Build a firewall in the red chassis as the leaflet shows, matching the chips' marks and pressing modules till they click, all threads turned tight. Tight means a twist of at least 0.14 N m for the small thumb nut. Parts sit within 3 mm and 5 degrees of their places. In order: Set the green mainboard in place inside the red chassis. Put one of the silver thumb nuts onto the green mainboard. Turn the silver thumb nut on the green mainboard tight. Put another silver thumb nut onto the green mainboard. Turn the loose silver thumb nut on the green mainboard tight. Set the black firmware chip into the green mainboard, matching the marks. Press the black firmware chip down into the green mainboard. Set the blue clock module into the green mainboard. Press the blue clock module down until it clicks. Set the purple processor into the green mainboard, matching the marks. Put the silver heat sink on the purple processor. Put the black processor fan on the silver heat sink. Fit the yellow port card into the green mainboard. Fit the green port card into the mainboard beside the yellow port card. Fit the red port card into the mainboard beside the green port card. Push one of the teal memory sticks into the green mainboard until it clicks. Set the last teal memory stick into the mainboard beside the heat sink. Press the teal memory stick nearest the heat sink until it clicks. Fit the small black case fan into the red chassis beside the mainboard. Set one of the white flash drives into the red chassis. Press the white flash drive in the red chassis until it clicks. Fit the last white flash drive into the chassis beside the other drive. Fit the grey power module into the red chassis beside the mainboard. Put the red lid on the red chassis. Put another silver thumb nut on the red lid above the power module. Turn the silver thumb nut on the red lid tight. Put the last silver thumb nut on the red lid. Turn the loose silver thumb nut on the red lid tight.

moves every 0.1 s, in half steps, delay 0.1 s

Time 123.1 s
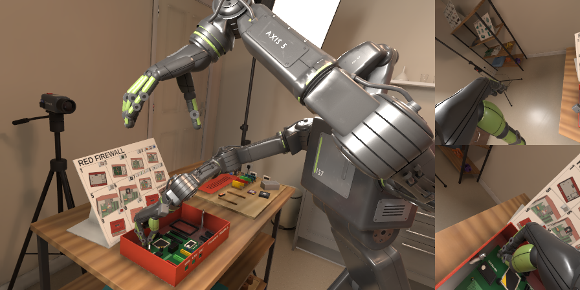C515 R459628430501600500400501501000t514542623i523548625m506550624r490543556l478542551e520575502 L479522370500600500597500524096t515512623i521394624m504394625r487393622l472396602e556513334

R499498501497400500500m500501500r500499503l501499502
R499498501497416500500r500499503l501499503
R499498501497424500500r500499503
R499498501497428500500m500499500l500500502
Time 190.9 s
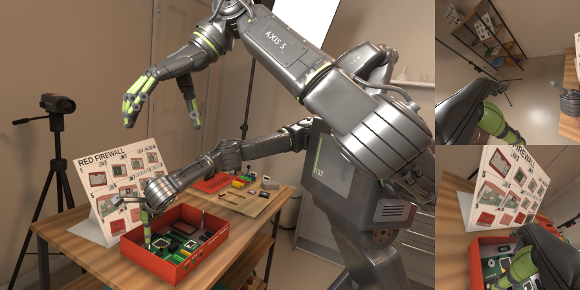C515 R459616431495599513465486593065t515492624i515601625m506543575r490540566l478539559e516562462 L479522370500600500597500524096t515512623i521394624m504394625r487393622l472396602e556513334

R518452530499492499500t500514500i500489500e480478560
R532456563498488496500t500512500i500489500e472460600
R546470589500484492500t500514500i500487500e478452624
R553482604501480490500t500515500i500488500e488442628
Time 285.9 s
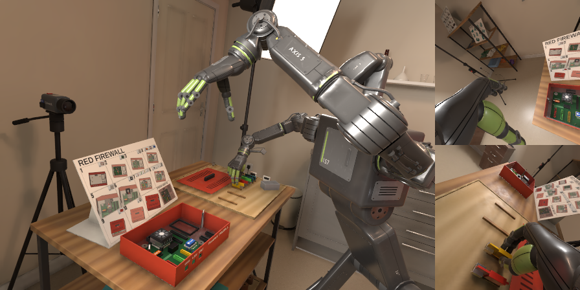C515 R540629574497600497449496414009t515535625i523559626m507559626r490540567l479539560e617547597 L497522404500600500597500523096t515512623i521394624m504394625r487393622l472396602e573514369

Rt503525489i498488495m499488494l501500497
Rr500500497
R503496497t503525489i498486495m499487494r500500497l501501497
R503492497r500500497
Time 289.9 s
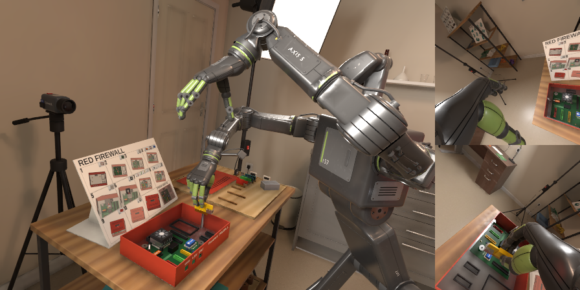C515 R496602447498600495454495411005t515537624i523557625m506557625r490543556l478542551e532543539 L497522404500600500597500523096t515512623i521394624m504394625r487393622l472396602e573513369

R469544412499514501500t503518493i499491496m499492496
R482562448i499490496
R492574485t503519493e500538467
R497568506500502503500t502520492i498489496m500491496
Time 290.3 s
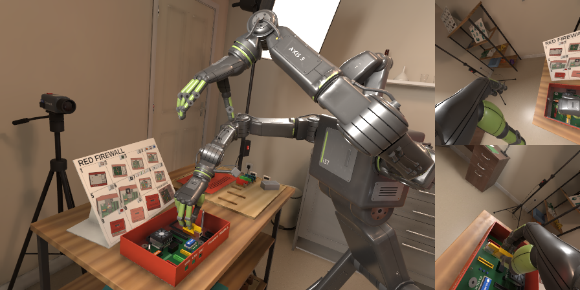C515 R491613430497600495448495415005t515537624i524557625m506557625r490543556l478542551e530550524 L497522404500600500597500523096t515512623i521394624m504394625r487393622l472396602e573513369

R500552506
R502528504
hold
Rt502519492
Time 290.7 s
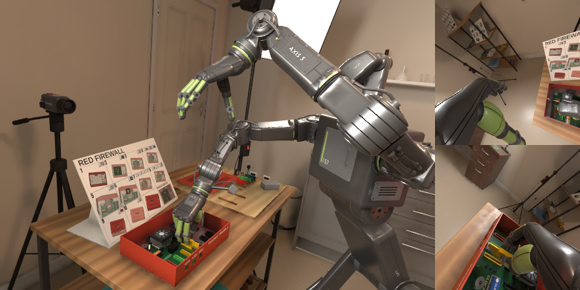C515 R491623431496600495447494415005t515538624i524557625m507557625r490543556l478542551e530554523 L497522404500600500597500523096t515512623i521394624m504394625r487393622l472396602e573513369

hold
hold
hold
R503498503
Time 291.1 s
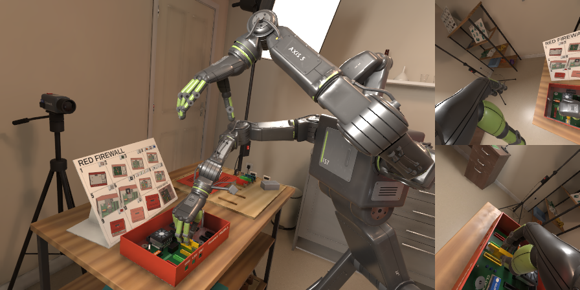C515 R491623431496600495447494415005t515538624i524557625m507557625r490543556l478542551e530554523 L497522404500600500597500523096t515512623i521394624m504394625r487393622l472396602e573513369

R502498504
hold
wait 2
R507502501499500499500
R509506502
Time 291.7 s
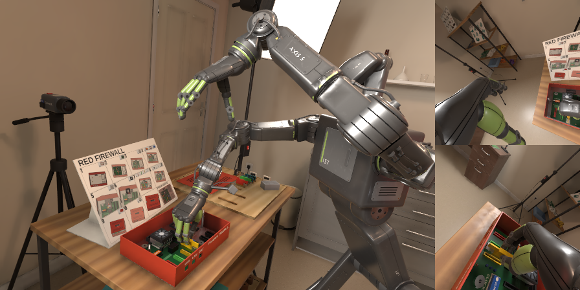C515 R491623431496600495447494415005t515538624i524557625m507557625r490543556l478542551e530555524 L497522404500600500597500523096t515512623i521394624m504394625r487393622l472396602e573513369

R507508501499502499500
R506506500
R504504498
R503502500
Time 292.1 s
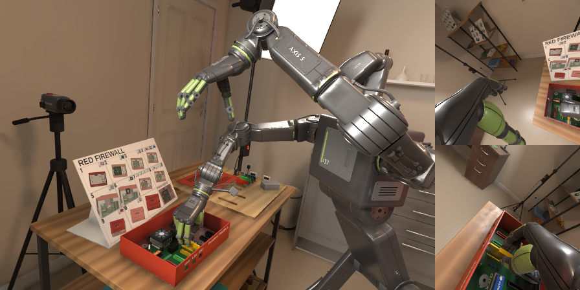C515 R492625431497600494446494416005t515538624i524557625m507557625r490543556l478542551e530556524 L497522404500600500597500523096t515512623i521394624m504394625r487393622l472396602e573513369

R501504501
R501506501
R503506500
R504506501
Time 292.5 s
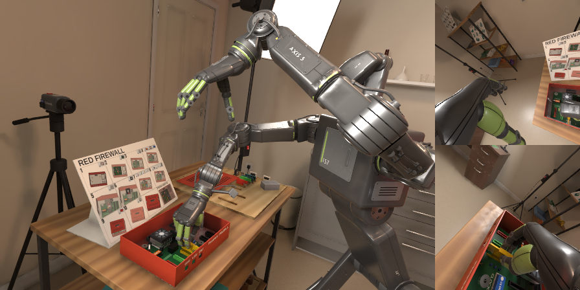C515 R492626431497600494446494416005t515538624i524557625m507557625r490543556l478542551e531557523 L497522404500600500597500523096t515512623i521394624m504394625r487393622l472396602e573513369

R504508501
R503512503
R503518503
R503522503t503520492i498489496m499490496
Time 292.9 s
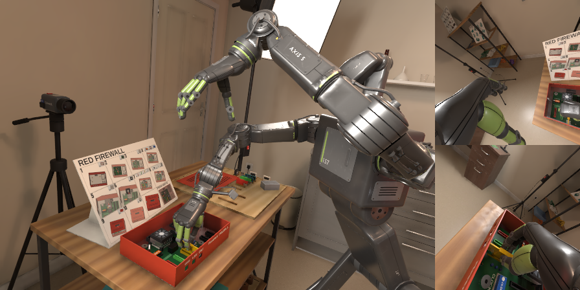C515 R492627431497600494446493416005t515538624i524557625m507557625r490543556l478542551e531558523 L498522404500600500597500523096t515512623i521394624m504394625r487393622l472396602e573513369

R504524501t503521491i498489495
Rt503523490i498488495m499490495
R506524503t503524490i498490496m499490495
Rt503526489i497489496m499489495
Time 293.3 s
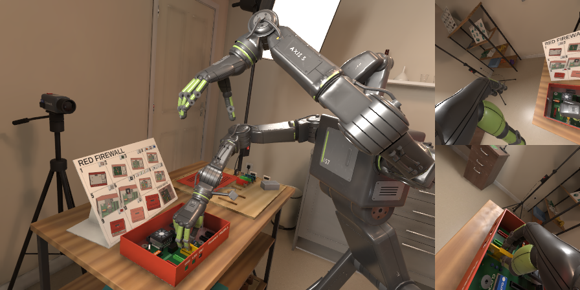C515 R491628431497600493446493416004t515537623i524556624m506556624r490543556l478542551e531558523 L498522404500600500597500523096t515512623i521394624m504394625r487393622l472396602e573513369

R504516504t504528487i497488495m499488494
R504510504t504529487i498487495
R503504503
R503502503t504528487m500487494
R504502501t504527488m500488494
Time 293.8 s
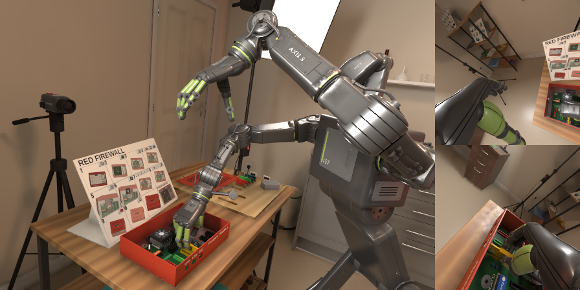C515 R492627431497600494446493416004t515537623i524556625m505557624r490543556l478542551e531558523 L497522404500600500597500523096t515512623i521394624m504394625r487393622l472396602e573513369

R504502501t503526488i497488495
Rt503524490i497489496m499489495
Rt503523491m499490495
Rt503522491i497490496
R504500501t503521491i498490496
R504498501t503520492m500491496
R503494503
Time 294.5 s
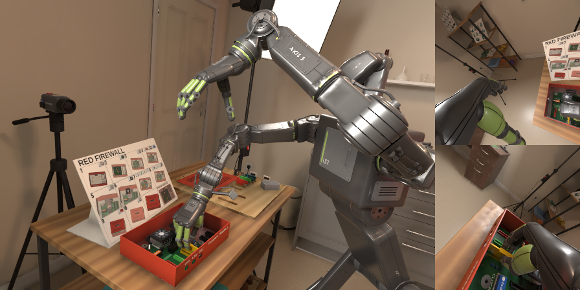C515 R492627431497600494446494416005t515538624i523557625m506557625r490543556l478542551e531558523 L497522404500600500597500523096t515512623i521394624m504394625r487393622l472396602e573513369

Rm500490495
R504494501
hold
hold
Rt501510497i499495498m500495498
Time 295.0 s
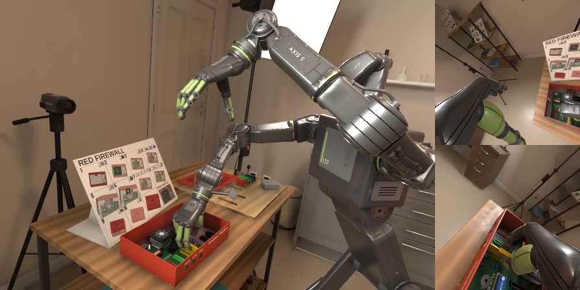C515 R492627431497600494446494416006t515537624i524557625m507558625r490543556l478542551e531558523 L497522404500600500597500523096t515512623i521394624m504394625r487393622l472396602e573513369

Rt499500500i500499500m500499500
Rt500498500i500502500m500502500
Rt500496500i500504500m500504500
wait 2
Rt500498500i500501500r500499502l500499501
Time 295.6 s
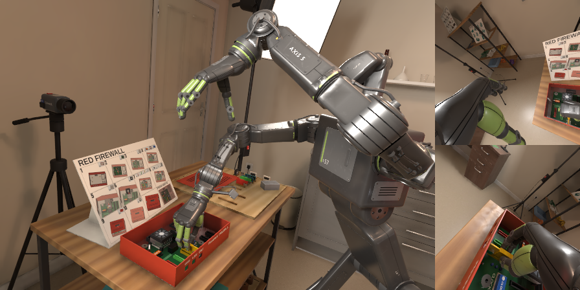C515 R492627431497600494446494416013t515533624i524561625m507562625r490543556l478542551e531557523 L498522404500600500597500523096t515512623i521394624m504394625r487393622l472396602e573513369

Rt500498500i500501500m500501500r500498506l501498505
R501488501r500498504l500498504
R501474501r500497505l501498506
R503460500r500498504e496474502
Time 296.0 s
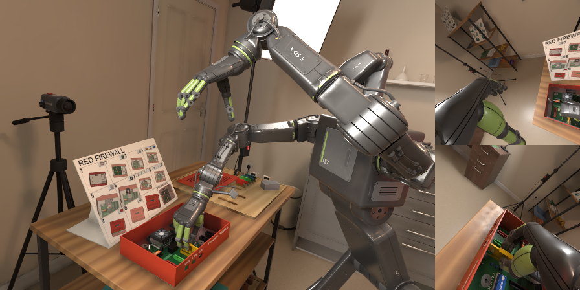C515 R492625431497600494446494416016t515532624i524562625m507563625r490541560l478540555e531556524 L497522404500600500597500523096t515512623i521394624m504394625r487393622l472396602e573513369

R503450500l501499504
R503456500r500500502
R503478500r500500502
Rr500501501
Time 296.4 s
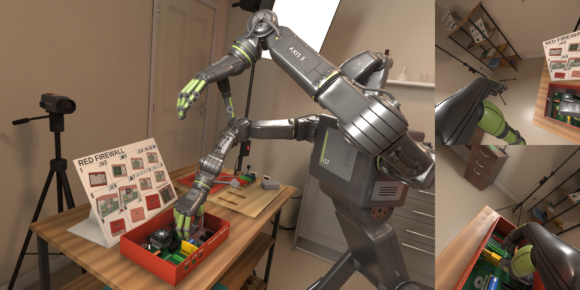C515 R492617431497600494446494416016t515531624i524562625m507563625r490539564l479539559e530551525 L498522404500600500597500523096t515512623i521394624m504394625r487393622l472396602e573513369

R501498501r500501501
Rr500501501
R505488507500498500500t500498501i500502500m500502500
R509470517
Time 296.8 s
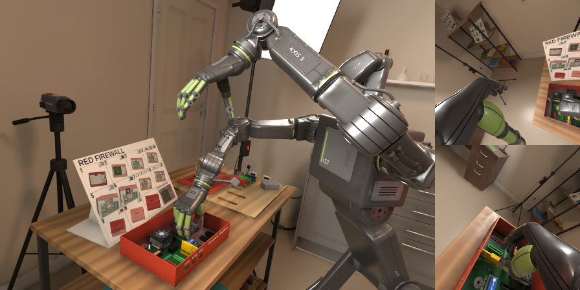C515 R492616432498600494447494416017t514531624i524563625m507563625r490540566l479539559e530551525 L497522404500600500597500523096t515512623i521394624m504394625r487393622l472396602e573513369

R514458538501494501500
R525462564502490504500
R535474589502486504500e518476587
R541484603503484503500
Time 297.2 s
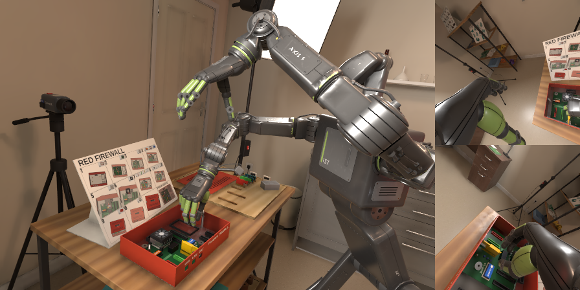C515 R497609444495600495453493412020t514529625i524564625m507565625r490540566l479539559e532546540 L497522404500600500597500523096t515512623i521394624m504394625r487393622l472396602e573513369

R543492610503486503500
R544496611503488503500
R544498611504488504500
R546500610504488504500
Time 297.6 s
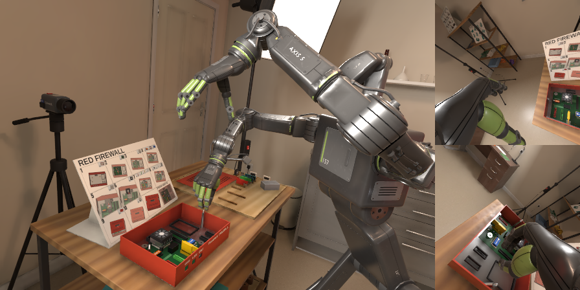C515 R505608468492600497462494408020t514529625i524564625m507565625r490540566l479539559e543544562 L497522404500600500597500523096t515512623i521394624m504394625r487393622l472396602e573513369

R544500609503490503500e572490590
R543500610503494503500e580488584
R543498610503496503500
R546500610503498503500
